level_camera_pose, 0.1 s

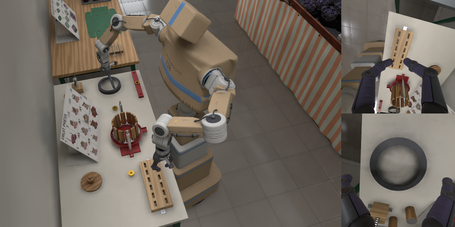R -428 1473 1530, 0 100 0, 51 0 -86, 126, tips 0 -101 127, 0 102 129. L -22 1225 689, 0 100 0, -85 0 -52, 24, tips 0 20 146, 0 -20 147. Base. Camera 1537, 1 77 64, 100 -1 0
R393868632500600500551500414126t500500500i500500500 L494806422500600500415500448024t500500500i500500500 B500500500

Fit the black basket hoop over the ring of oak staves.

R393871632500600500552500415126 Li500499500
